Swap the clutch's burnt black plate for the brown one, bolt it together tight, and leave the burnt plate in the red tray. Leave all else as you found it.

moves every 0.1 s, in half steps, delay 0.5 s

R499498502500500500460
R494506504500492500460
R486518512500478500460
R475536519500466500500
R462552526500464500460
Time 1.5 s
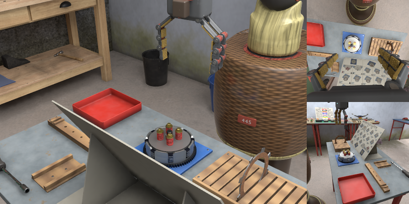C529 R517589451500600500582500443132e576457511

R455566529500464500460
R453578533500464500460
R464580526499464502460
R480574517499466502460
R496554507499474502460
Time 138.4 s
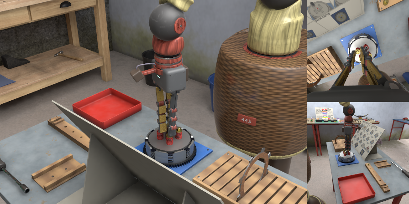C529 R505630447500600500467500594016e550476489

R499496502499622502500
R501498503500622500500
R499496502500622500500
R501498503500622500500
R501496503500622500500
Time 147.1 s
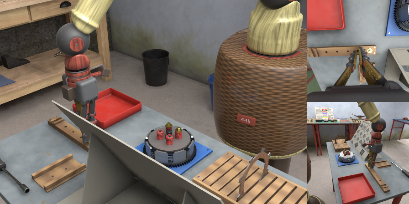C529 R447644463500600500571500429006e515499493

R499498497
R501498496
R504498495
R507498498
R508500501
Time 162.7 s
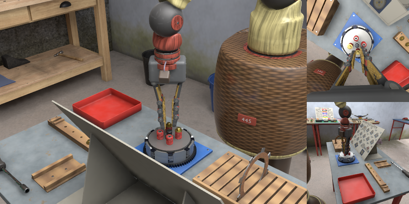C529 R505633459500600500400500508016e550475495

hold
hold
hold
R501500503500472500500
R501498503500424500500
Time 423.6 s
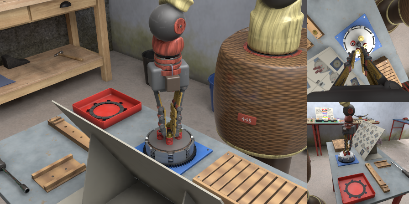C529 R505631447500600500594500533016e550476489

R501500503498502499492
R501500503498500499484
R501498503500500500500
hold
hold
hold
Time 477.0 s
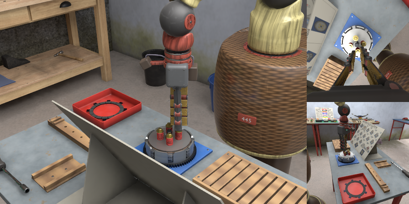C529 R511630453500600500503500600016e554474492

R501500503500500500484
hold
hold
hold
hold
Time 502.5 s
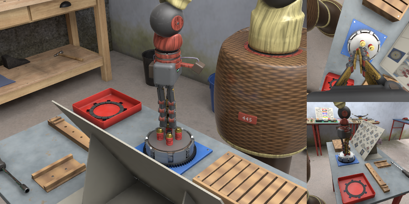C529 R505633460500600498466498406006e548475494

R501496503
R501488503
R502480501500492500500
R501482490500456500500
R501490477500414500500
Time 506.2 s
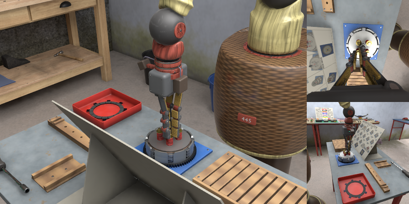C529 R505633447500600500565500576007e548477487

R501498503500616500500
R501498503500618500500
R501504504502618501500
R501516504504616501500
R501522504504616501500
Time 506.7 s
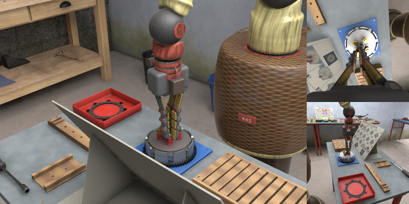C529 R505633447500600500590500543006e548477487

R502522507504616501500
R502522507501618503500
R502522507501618503500
R502522507501618503500
R503522505501618503500
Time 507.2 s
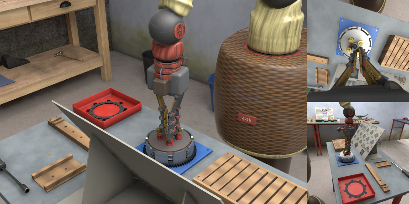C529 R505633447500600501583501444006e548477487

R503522505501618503500
R503522505501618503500
R502522507501594503500
R502522507499548502500
hold
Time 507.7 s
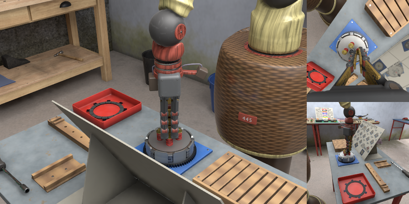C529 R505633447500600502493502400006e548478486

R502522507500504500500
hold
hold
hold
R502508507498500499510
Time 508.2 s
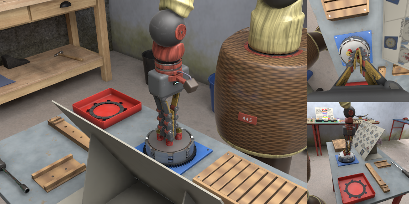C529 R505633447500600502422501438006e548478486

R503498505496500499500
R501496504
R501494504497500501500
R501488503
R501480504500494500500
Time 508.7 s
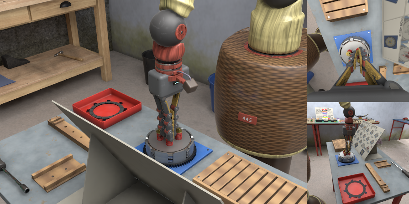C529 R505633447500600502421501439006e548478486

R495484509500462500500
R489492515500426500500
R483498520500408500500
R478498522500406500500
R478498522500406500500
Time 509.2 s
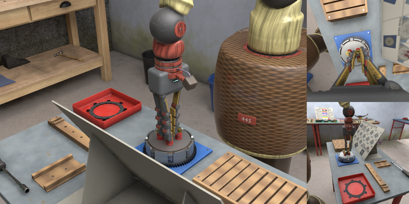C529 R505632447500600500421499439016e549477488

R483498520500404500500
R489496513500404500500
R495498509500412500500
R499506504500444500500
R499514502500478500500
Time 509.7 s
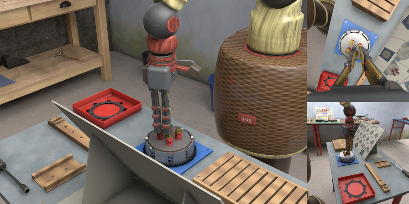C529 R501631451500600500477500403016e548476490

R500512500
hold
hold
R501498503500500500492
R501498503500500500492
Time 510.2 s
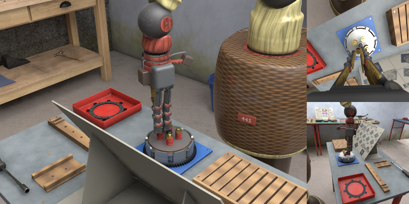C529 R499632453500600500543500410016e546477492

R502500501500500500492
hold
hold
R501498503499500502490
hold
hold
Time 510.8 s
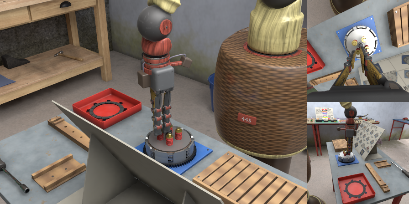C529 R498633453500600500544500410016e545478491

hold
hold
hold
hold
R502498501500508500500
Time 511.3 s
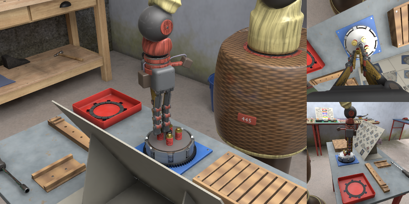C529 R498633453500600500544500410009e545477491

R502498501500542500500
R501498503500580500500
R501498503500600500500
R501500503500602500500
R504510501501602498500
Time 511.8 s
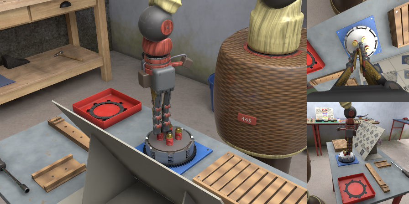C529 R498633453500600500544500410007e545478491

R504520501501604496500
R504522501501604496500
R506522502503604497500
R506522502503606499500
R506522502503606499500
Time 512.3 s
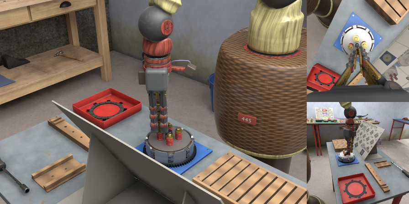C529 R499633453500600500480500402006e545478491

R506522502503604499500
R506522502503598499500
R506522502503564499500
R506522502500528500500
hold
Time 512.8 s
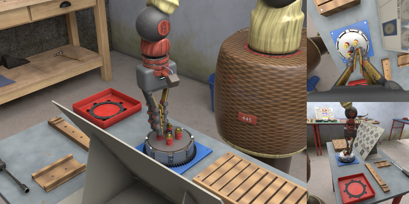C529 R499633453502600500410502457006e544478490

hold
R506508502499500502510
R504498501501500504500
R503496503
R503496503
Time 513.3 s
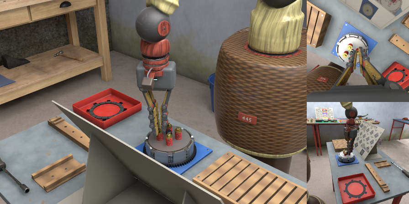C529 R499633453502600500402502521006e544479490

R503490503
R505482504498492499500
R508482509498452499500
R514490515500410500500
R518498521500388500500
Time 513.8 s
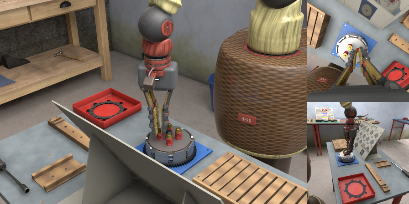C529 R499633453500600501402500522012e545478490

R522498522500384500500
R522498522500382500500
R518498521500382500500
R512498514500382500500
R506496508501382498500
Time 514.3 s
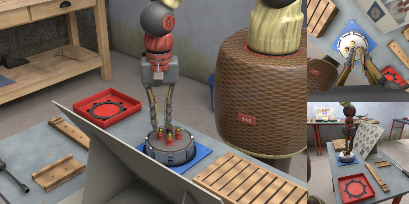C529 R500631454500600500401500490017e547475492

R503498503501382498500
R499498502500384500500
R501498503498384499500
R501496503498382499500
R501496503500382500500
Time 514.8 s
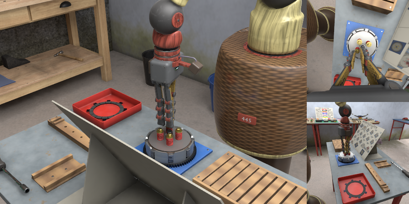C529 R505631459499600500459500409017e550474495

R500498500500382500500
R500498500500384500500
R500498500500384500500
R500496500500382500500
R502496501500382500500
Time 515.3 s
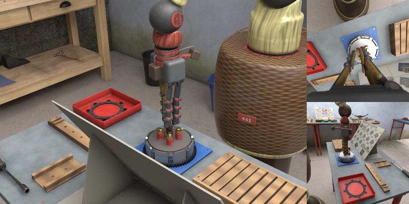C529 R505631460500600499559500420017e550474495

R502496501498384499500
R502498501498384499500
R501498503500382500500
R501500503499390502500
R502506501500430500500
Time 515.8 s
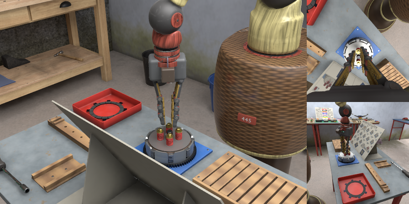C529 R505631459500600500599500512017e550474495

R502512501500472500500
R502510501
hold
hold
R501500503498500499484
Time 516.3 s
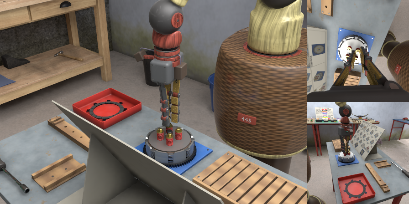C529 R505631459500600500541500591017e550474495

hold
hold
hold
hold
hold
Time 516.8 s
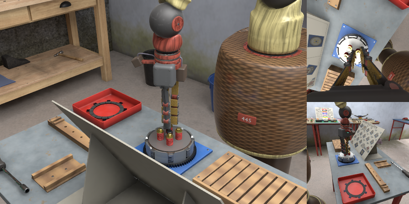C529 R505633459500600500529500596017e549475494

hold
hold
hold
hold
R501504503
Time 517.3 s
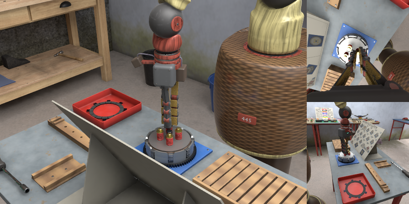C529 R505633459500600500529500596008e549475494

R500516500497502501500
R501522498496520501500
R501522498496552499500
R499522497499578497500
R500522500499590497500
R500522500499590497500
